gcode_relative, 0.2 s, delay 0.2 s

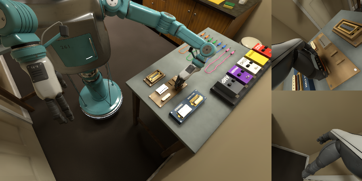R 552 -33 349, 0 0 -100, 100 0 0, 96, tips 15 -12 123, 21 106 124, 4 106 125. L 473 505 59, 0 0 -100, -32 95 0, 40, tips 15 -9 125, 15 -85 126, 6 -43 68. Base. Camera 795 92 700, -49 20 -85, 37 93 1

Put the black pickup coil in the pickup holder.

T2 G91 G1 X-29.2 Y-23.3 Z3.4 A0.0 B0.0 C0.0 S25.5
T2 M100 (middle) 0.0 0.0 -1.4
